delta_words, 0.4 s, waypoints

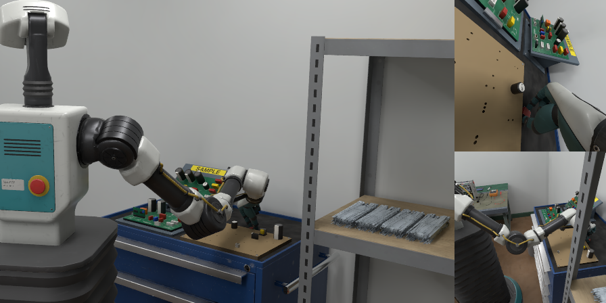R 101 586 1853, 32 92 21, -47 -4 88, 5, tips 14 32 125, 16 61 126, 7 44 68, -10 40 60, -21 39 55. Base. Camera 590, 0 18 98, 100 -3 0

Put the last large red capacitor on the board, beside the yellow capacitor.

R up 5 tipaway 0 close 5t502508498i501492498m500500497r500501499l500500499 B500500500
